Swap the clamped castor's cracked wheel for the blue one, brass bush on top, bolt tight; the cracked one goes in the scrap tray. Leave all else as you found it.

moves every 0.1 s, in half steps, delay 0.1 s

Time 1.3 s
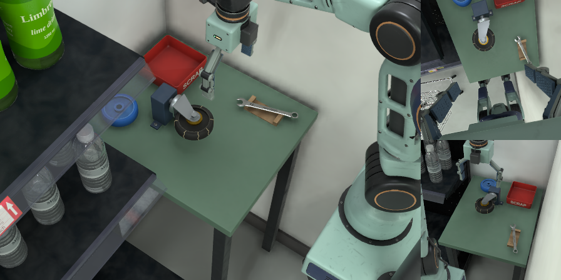C556 R510744461499600500557500582138e568647401

hold
R508510507500498500500
R521526522501494498500
R536542538501492498500
R547554549500488500500
R552562553500486500500
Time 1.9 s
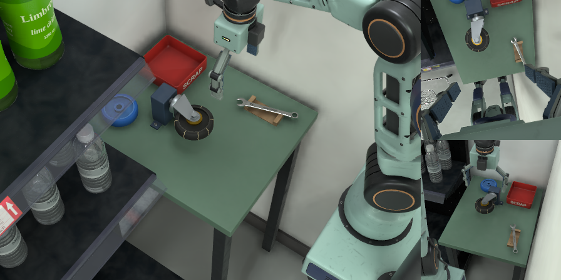C556 R517753468500600500551500586138e565648404

R553564556500488500500
R553564556500488500500
R555564557502486501500
R553566551502486501500
R550572548500488500500
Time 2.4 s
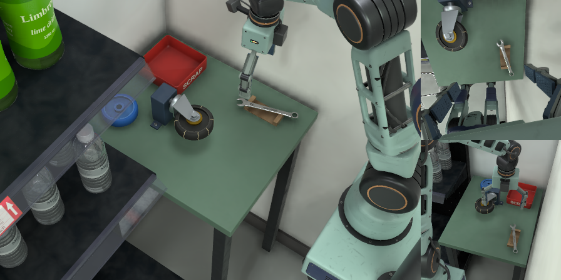C556 R531771484500600499540501592138e556653415

R539580542501488498500
R531586534503490499460
R523590522502492501460
R514590514502494501460
R507578505502496501460e473534541
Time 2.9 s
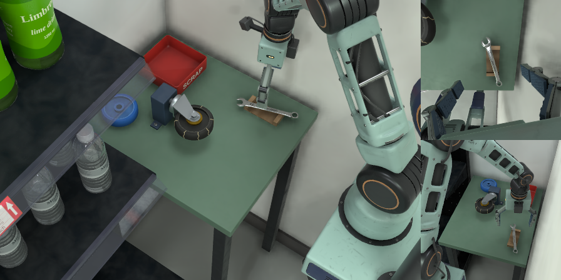C556 R539794492500600499532501595113e548662431

R502554501502496501460
R500530500502498501461
hold
hold
hold
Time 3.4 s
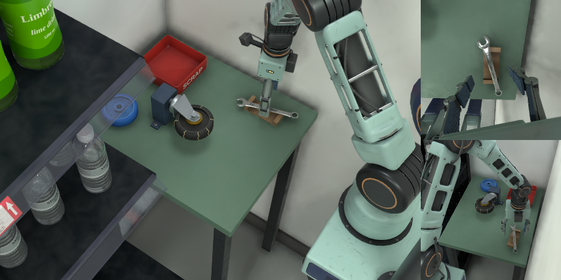C556 R539802492500600500530500595068e545666435

hold
R500500500
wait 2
R500512500500500500465
R501526503
R502532505
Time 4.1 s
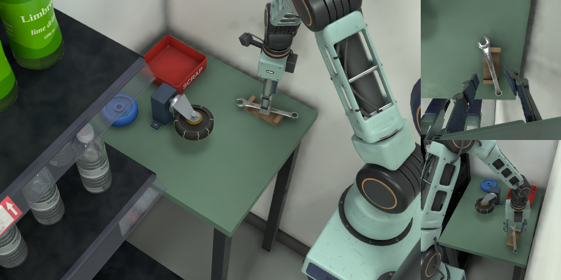C556 R539804492500600500530500595053e545667437

R501528503
R502524501
R502520501500502500500
R500518500
R498518499
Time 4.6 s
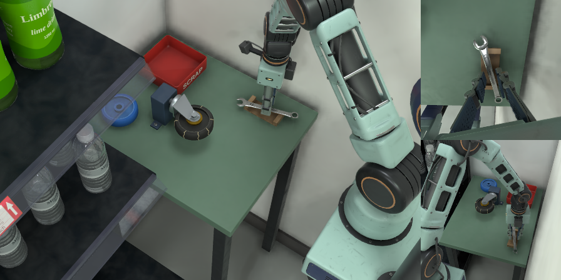C556 R540811493500600500531500595025e543671441

R500510500
hold
hold
R500500500500500500475
hold
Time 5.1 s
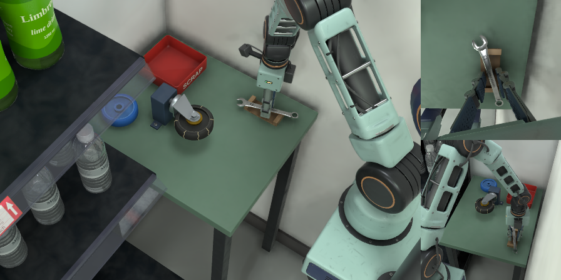C556 R540813493500600500531500595025e543672442

hold
hold
hold
hold
hold
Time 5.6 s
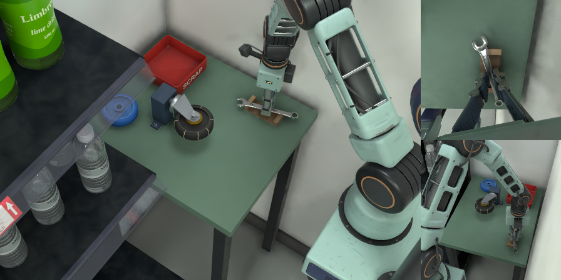C556 R540813493500600500531500595012e543672442

hold
hold
hold
R498476499
R498450499501506498500
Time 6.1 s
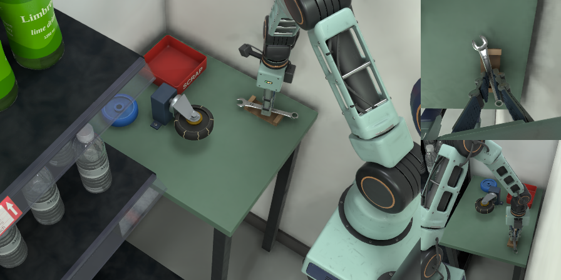C556 R539811493500600500531500595011e544671441

R497430497501518498500
R491422494500528500500
R490416494500534500500
R491422494500536500500
R488438493500538500500
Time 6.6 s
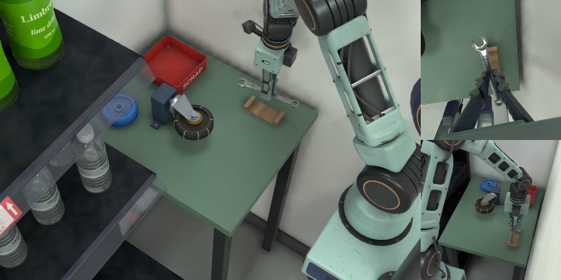C556 R538790491500600501555499584011e546661427

R487460490498536499500
R483476489498536499500
R482486486500536500500e486500477
R482494486500538500500
R482498486500538500500
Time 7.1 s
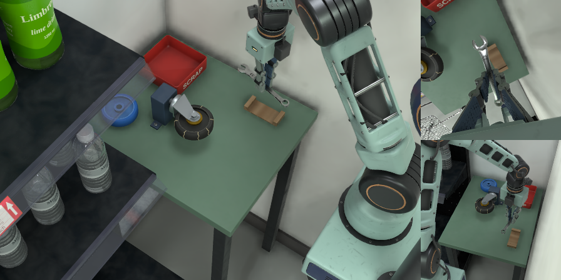C556 R533784488500600500580500559011e544659420

R483500489500536500500
R482500486500536500500
R483500484500536500500
R483500484500536500500
R482500486500536500500
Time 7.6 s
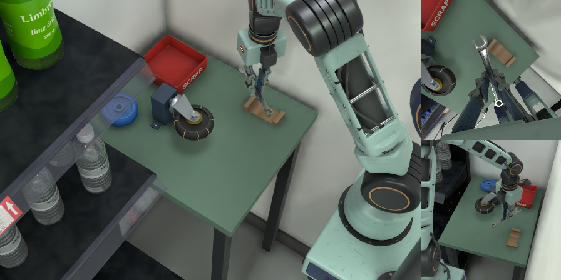C556 R528784484500600500596500528011e541660416

R480500485500536500500
R482500486502536501500
R482500486502538501500
R482500486500538500500
R482500486500536500500e478510480
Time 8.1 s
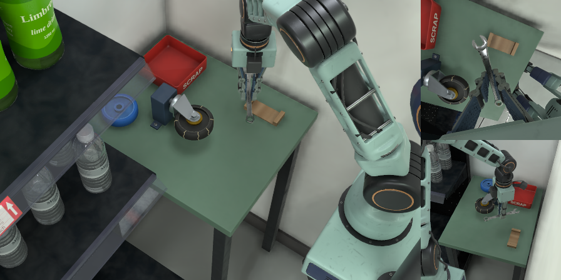C556 R523784480500600500600500493011e537661412

R482500486500536500500e479508478
R482500486500536500500
R482500486500536500500
R482498486500536500500
R482500486500536500500
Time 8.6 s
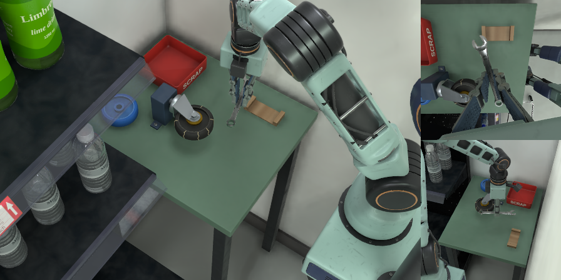C556 R518784476500600500591500459011e532663406

R482500486500536500500
R482500486500538500500
R480498485502538501500
R482500486502536501500
R483500484500536500500
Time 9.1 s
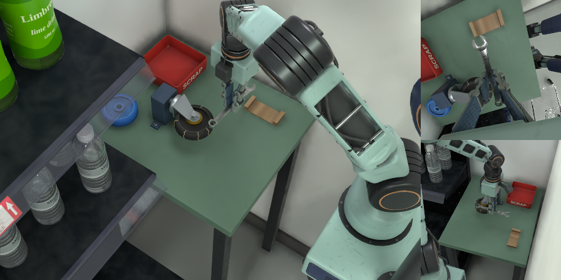C556 R513784472500600500572500430011e528665401

R482500486500536500500
R482502486500536500500
R487508490500536500500
R491512494500530500500e479518487
R497510497500518500500
